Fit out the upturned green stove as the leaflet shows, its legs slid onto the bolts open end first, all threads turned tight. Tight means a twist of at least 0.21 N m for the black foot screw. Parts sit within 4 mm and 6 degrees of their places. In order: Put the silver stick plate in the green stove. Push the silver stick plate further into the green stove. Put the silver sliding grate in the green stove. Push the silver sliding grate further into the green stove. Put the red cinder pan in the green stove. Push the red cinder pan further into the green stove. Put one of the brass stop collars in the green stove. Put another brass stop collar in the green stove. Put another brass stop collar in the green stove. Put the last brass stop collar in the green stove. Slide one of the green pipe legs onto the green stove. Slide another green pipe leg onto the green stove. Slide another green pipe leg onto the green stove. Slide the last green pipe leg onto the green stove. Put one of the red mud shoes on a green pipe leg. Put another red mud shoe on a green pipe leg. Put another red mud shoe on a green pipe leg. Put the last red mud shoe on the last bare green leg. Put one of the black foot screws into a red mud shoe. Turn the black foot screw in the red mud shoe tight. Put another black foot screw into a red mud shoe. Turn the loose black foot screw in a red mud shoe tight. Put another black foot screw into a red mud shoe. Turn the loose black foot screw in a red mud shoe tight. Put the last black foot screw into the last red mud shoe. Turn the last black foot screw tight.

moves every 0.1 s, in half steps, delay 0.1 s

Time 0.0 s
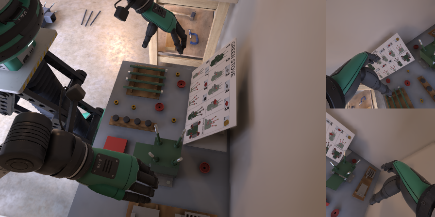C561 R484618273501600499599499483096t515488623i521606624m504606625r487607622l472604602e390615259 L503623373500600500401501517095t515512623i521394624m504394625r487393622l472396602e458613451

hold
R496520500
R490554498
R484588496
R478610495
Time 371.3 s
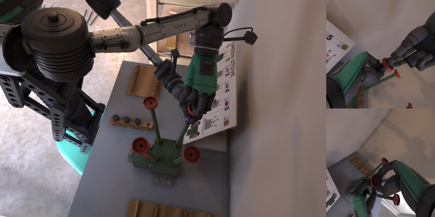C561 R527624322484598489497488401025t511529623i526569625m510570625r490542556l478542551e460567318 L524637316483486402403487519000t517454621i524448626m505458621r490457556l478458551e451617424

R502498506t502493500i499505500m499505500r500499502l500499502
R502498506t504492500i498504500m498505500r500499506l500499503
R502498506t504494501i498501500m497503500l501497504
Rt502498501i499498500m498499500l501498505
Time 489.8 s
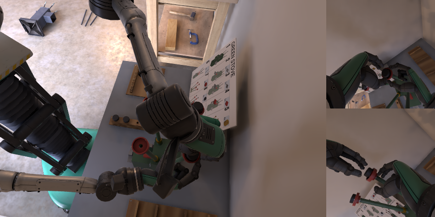C561 R522637291565495575575519436034t515522624i524571625m506572625r490540566l479539560e392613275 L522619287488598516401488501033t515477624i523429625m506428625r490460566l479461559e473571361

Re502498500 L498500500504466494500
L500498500504468494500
L498500500506468494500
L498500500506466494500
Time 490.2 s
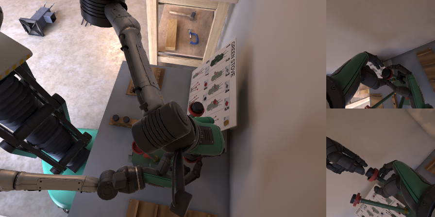C561 R523637291565495575575519436034t515522624i524571625m506572625r490540566l479539560e392613275 L522619287488598516403492479033t515477624i523429625m506428625r490460566l479461559e470570353

L498500498504466494500
L500500498504466496500
L500500500506468496500
L498500500506472494500
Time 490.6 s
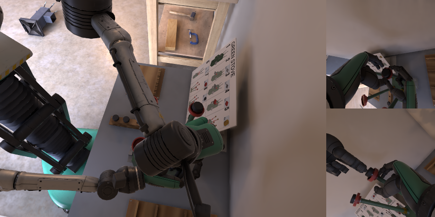C561 R523637291565495575575519436034t515522624i524571625m506572625r490540566l479539560e392613275 L523619287487598516411496455033t515477624i523429625m506428625r490460566l479461559e463568342

L498500500504478494500
L498500500502488498500
hold
hold
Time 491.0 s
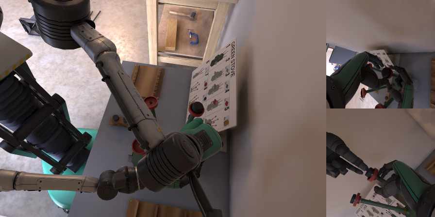C561 R522637291565495575575519436034t515522624i524571625m506572625r490540566l479539560e392613275 L522619286488598516416499446033t515477624i523429625m506428625r490460566l479461559e457567335

R500500500
hold
hold
Rt500504500i500495500m500495500
hold
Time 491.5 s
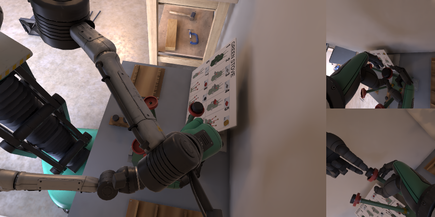C561 R522637291565495575575519436033t515523624i524570625m506571625r490540566l479539560e392613275 L522619286488598516416499446033t515477624i523429625m506428625r490460566l479461559e457567335

Rt500504500i500495500m500495500
Rt500504500i500495500m500495500
Rt500504500i500495500m500495500
Rt500504500i500495500m500495500
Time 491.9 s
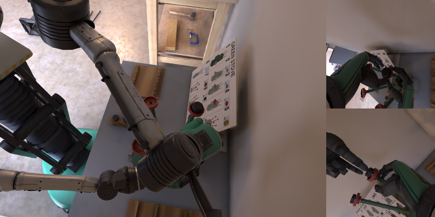C561 R523637291565495575575519436020t515528624i524563625m506564625r490540566l479539560e392613275 L522619287488598516416499446033t515477624i523429625m506428625r490460566l479461559e457567335

Rt500504500i500495500m500495500
Rt500504500i500495500m500495500
Rt500504500i500495500m500495500
Rt500504500i500494500m500495500
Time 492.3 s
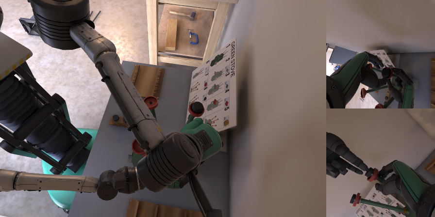C561 R522637291565495575575519436008t515533624i524557626m506557626r490540566l479539560e392613275 L522619286488598516416499446033t515477624i523429625m506428625r490460566l479461559e457567335

Rt500504500i500494500m500495500
Rt500504500i500494500m500495500
Rt500504500
Ri500498499
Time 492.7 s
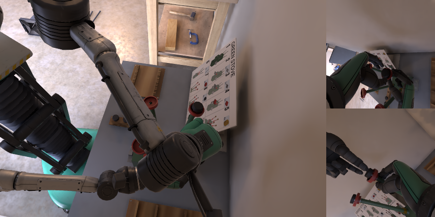C561 R523637290565495575575519436001t515536625i525553626m506552626r490540566l479539560e392613275 L522619286488598516416499446033t515477624i523429625m506428625r490460566l479461559e457567335

Rt501516494i497490496m499493496r500500499l500501499
Rt504531484i495482491m499486491r500500497l500500497
Rt506542475i493477488m498482488l501500497
Rt506539477i495478488m499487491r500500497l501500497
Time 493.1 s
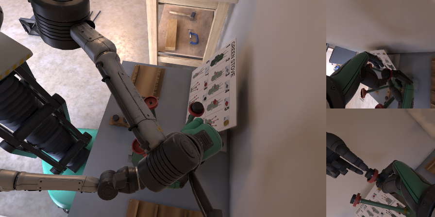C561 R523637291565495576575519437000t516542622i521550625m505544621r490540564l479539557e393613275 L522619287488598516416499446033t515477624i523429625m506428625r490460566l479461559e457567335

Rt505535479r500500497l501501497
Rr500500497
Ri494478489r500500497l500500498
Rr500500497l500500498
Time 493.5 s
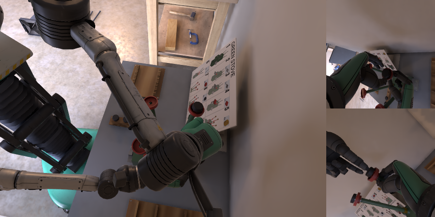C561 R523637291565495576575519437000t516543622i524551625m505543620r490540560l479540554e393613275 L522619287488598516416499446033t515477624i523429625m506428625r490460566l479461559e457567335

Rl500500498
R494500492r500501498l500501498 L498502500
R490502486m499490493 L498510500500500498500
R485502482t504534480i493477488r499501498l500501499 L496516502
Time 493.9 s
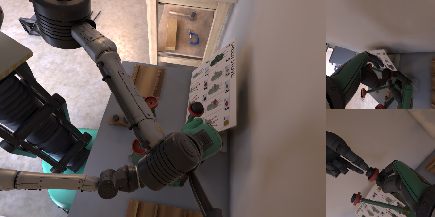C561 R522637291565495576575519437000t517543622i524551626m505543620r491541558l479540552e392613275 L523620287488598516416499446033t515477624i523429625m506428625r490460566l479461559e457567336

R481504477 L494518502
R481504475500502500500 L494512498
Rt504535479r500502499l500501499
Lt500499500
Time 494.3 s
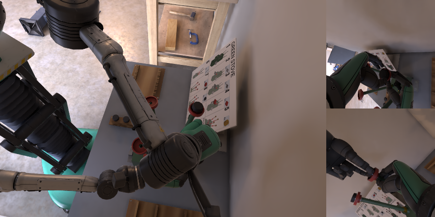C561 R522637291565495576575519437000t517543622i524552626m505543621r490542556l478542551e391614274 L523623288488598516416499446034t515479624i523429625m506428625r490460566l479461559e458569337

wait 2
R481504475
Lt500498500
L490496494
L486494490
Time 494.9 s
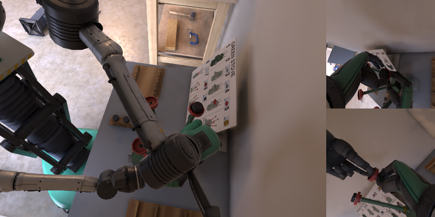C561 R522637291565495576575519437000t517544622i524552626m505544621r490543556l478542551e391614274 L523623288488598516416499446034t515478624i523429625m506428625r490460566l479461559e459569337

hold
Lt500501500
Lt500501500
hold
Lt500498500i500502500m500501500
R481506473 L488496494502500494500t500493500i500507500m500506500
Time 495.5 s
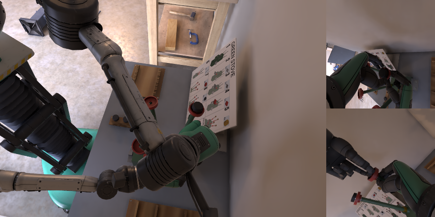C561 R522637291565495576575519437000t517544622i524552626m505544621r490543556l478542551e391614274 L522623287488598516416499446033t515478624i523430625m506428625r490460566l479461559e458569337

R481506469 L484496494506502490500t500488500i500512500m500511500
R481508467 L484496494506504492500i500505500m500511500
R481508465 L486496492502504498500t500497499i500503499m500501500
L486498492500506500500t501481493i498512496m499508496r500500498l500500499
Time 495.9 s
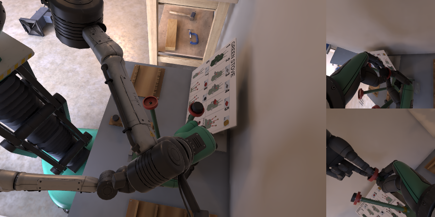C561 R522637291564495576576519437000t517543622i524552626m505544621r490543556l478542551e391614274 L521623287493598518415504448022t516471625i525433626m507433626r490460566l479461559e460571339

L486498490500512502500t503466484i496521492m499516491r500500497l501500497
L488496492496532504500t504460479i496526489m499521489e542504553
L488494494494552508500t504463481i496527489r500500497l501499497e554504584
R481508467 L490494496492564510500r500500497l500500498e553500591
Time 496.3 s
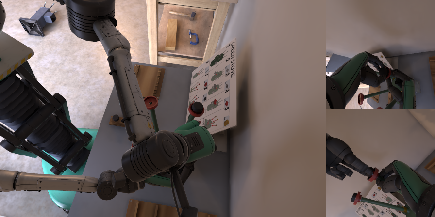C561 R522637291565495576576519437000t517543622i524552626m505544621r490543556l478542551e391613274 L520623288495598518404499474019t518468624i526433626m507434625r491460562l479461556e468572350

L490494494492568512500l500500498
L490494494492568512500r500500497l500500498
L490492492492566510500
L490492492494546506500t496464481m499518490r499499497l500499498
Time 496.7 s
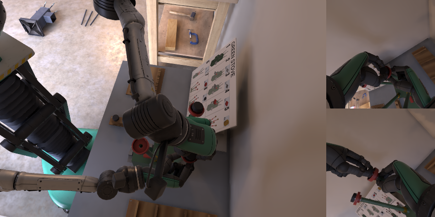C561 R522637291565495576575519437000t517543622i524551626m505544621r490543556l478542551e391614274 L521623289494599516402492517018t523468623i527432626m506436625r491460559l479460554e475573367

L488492490496520504500
hold
Lt495464482r500499499l500499499
Lt495469485i494524491m499516492
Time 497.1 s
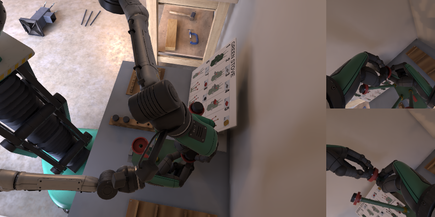C561 R522637291565495576575519437000t517542623i524551626m505544621r490543556l478542551e391614274 L521623289494599515404490525018t522468623i527432626m506436625r490459557l478459552e476573370

L490494488t497486495i497510497m500507497
Lt501500500i501500500m501500500r500501500l500501501
L492494488t501501500i502499500m501499500
L496494488t500502500i501499500m501498500
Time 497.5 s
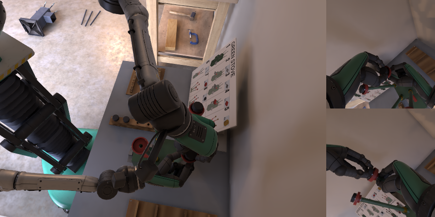C561 R522637291565495576575519437000t517542623i524551626m505544621r490543556l478542551e391614274 L521623289494599515404490525021t523469624i527430626m506434625r490459557l478460552e476573370

L496496488t499502500i500499500m500498500
L496496490t499505500i500497500m500496500r500500501
L496496492502498498500t496507500i498498499m500494499r500500503l500500503
Lt494506501i497500500m500495500r500501504
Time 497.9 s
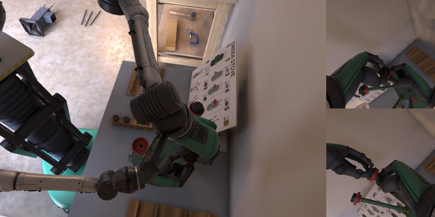C561 R522637291565495576576519437000t517543622i524552626m505544621r490543556l478542551e391614274 L521623288494599515404490525030t521474624i527428626m506430625r490460558l478460553e476573369

Li497501499m500499500r500500506l501500502
Ll501500502
Lt498500500r500499503
Lr500500502l500500502
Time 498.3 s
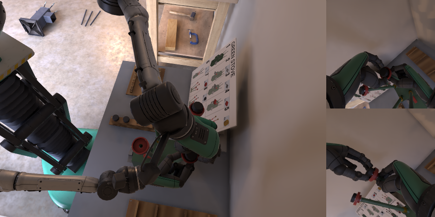C561 R522637291564495576576519437000t517543622i524552626m505544621r490543556l478542551e391614274 L521623288494599515404490525033t515477625i524429625m506429625r490460565l479460557e476573369

Rt503531482i494480490m499490493 Li500501500r500500502l500500502
Rt501514494i497491497m500495497e486510496 L492494494
R481508469t500499500i501500500m500501500 L492490494
R483508470t500499500i500500499 L492486492l500501501
R485508474t500499500i500500499m501500499 L494486492
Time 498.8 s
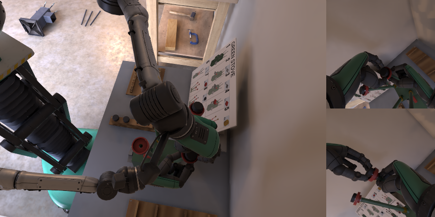C561 R522637290565495576575519437000t517539623i525555627m504547624r490543556l478542551e391614275 L521622288494599515404491525033t515477625i524430625m506429625r490460566l478460558e476572369

R489506482t500501499i499501499m500498497 L498486492
R494506486t500500499i499503499m500499496 L500486494
R496506488t499492500i499511499m501510498r500497503l500499501 L500488496
R498504492t499484500i500517499m501518498r500498506l501498505e500496490 L498490498
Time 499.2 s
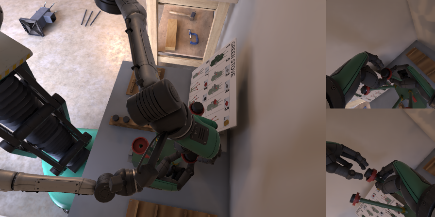C561 R521638289565495576575519436006t517535624i524557625m505554625r490543556l478542551e391614275 L521619287494599515404491525033t515477625i524430625m506429625r490460566l478461559e476571368

Rt498481499i500514500m501520498r500499505l500498504 L498492498
R502500500t499489500i500506500m501511501r500500503l501499506 L500494498
Rt500499500m500502501r500500502 L500496500
R502498504t500504501m500498502r500500502l501499504
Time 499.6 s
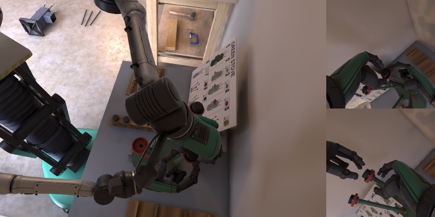C561 R521638288566495575575519436040t515518624i524572625m507573624r490540562l479540557e391613274 L521618286494599515404491525033t515477625i524430625m506429625r490460566l478461559e476571368

Rr500500502l500500502
Rt500502500r500500502l500500501 L500498500
Rr500500502 L500498500500500498500t500502500i500498500m500498500
R492500490t500501500r500500502 L500486508496502492500t500503500i500496500m500497500
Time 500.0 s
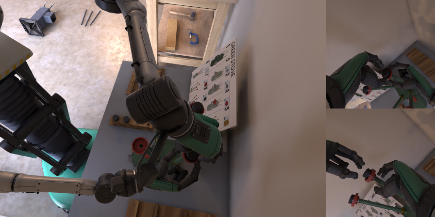C561 R521638289566495575575519436035t515522624i524572625m506572625r490540565l479539559e391613274 L521618286495599515403491525033t515478625i524429625m506429625r490460566l478461559e476571368

R481500481 L499474522492506486500t500503500
R473502473 L497476548485514472500
R469502469e467516481 L492488572479520461500e510506636
R459500471500498496500 L487498592475522453500
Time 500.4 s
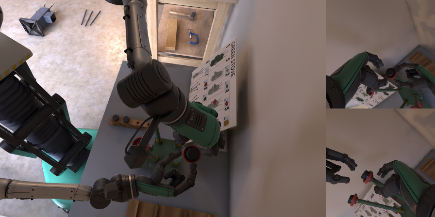C561 R517639284566496575574519436034t515522624i524572625m506572625r490540566l479539559e386616270 L521614293511599507406509532039t515480625i524426625m506426625r490460566l478461559e478571387

R447500477498494490500 L485502602473524449500
R438502484498492484500 L479512611473528455500
R432504494497490480500 L473522619475530467500
R428504502497488478500 L465536619484530492500
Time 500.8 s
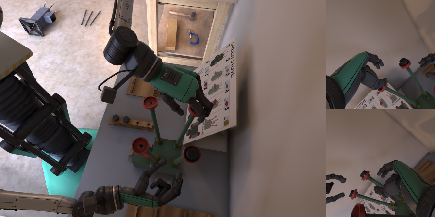C561 R505639280562492578578512439034t515522624i524572625m506572625r490540566l479539559e374622268 L519615315543588482422547543039t515481625i524426625m506426625r490460566l478461559e468572424

R426504506497486476500 L459552609495528524500
R432502510497488476500 L455566595505522544500
R444500518497490478500e468514509 L452576579512518556500
R467496525498490484500e484508508 L446584564513516552500
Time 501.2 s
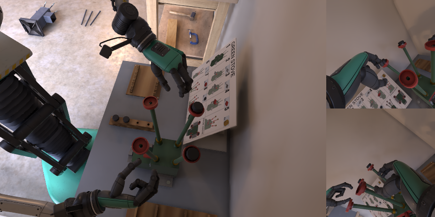C561 R490639282553485583584497446034t515522624i524572625m506572625r490540566l479539559e365626270 L508627337522594474424533555039t515481625i524426625m506426625r490460566l478461559e454565442

R495496528500494492500e500504512 L439590550513516540500
R507496524 L433598538513514524500
R506498512 L429602528512512510500
L423602520512512500500
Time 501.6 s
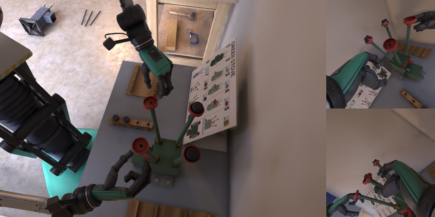C561 R488639287549482585586492449034t515522624i524572625m506572625r490540566l479539559e365627272 L494647347495598482425509566039t515481625i524426625m506426625r490460566l478461559e452565444

L422602514510514496500
L422602514508514496500
L422602514510512496500
L422602516510512496500e515548474
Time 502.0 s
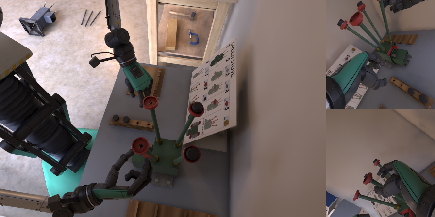C561 R488639287549482585586492449034t515522624i524572625m506572625r490540566l479539559e365627272 L477670351496599490432505573039t515481625i524426625m506426625r490460566l478461559e454573440

L424602516508512496500
L424602516508512496500
L422602516510512496500
L438588512508510496500
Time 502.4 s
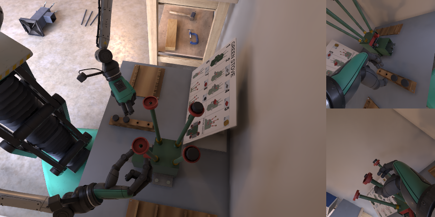C561 R488639287549482585586492449034t515522624i524572625m506572625r490540566l479539559e365627272 L460693355498600497439502579039t515481625i524426625m506426625r490460566l478461559e456586434

L464568507504506496500
L486544502502502498500
hold
L500502500
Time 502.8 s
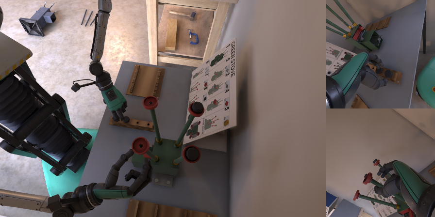C561 R488639287549482585586492449034t515522624i524572625m506572625r490540566l479539559e365627272 L453706356500600500442501582039t515481625i524426625m506426625r490460566l478461559e454594430

hold
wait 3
L504500502
L506502504
L506502504
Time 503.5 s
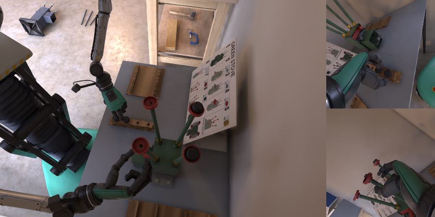C561 R488639287549482585586492449034t515522624i524572625m506572625r490540566l479539559e365627272 L454706357500600500442500581039t515481625i524426625m506426625r490460566l478461559e454593431

hold
hold
L500498500
hold
R502498506 L496504498e506502492
